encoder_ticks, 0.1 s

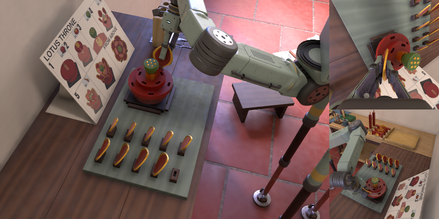R joints -33 116 89 106 80 105 -52, 689 -81 160, 13 42 -90, 29 85 44, 7. Torso joints 606. Base. Camera 486 835 971, 13 -63 -76, -97 -26 5
1668,3373,3060,3260,2954,3242,1453,7,606,0,0,2048

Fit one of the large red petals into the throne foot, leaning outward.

1666,3369,3061,3262,2957,3238,1454,0,606,0,0,2048
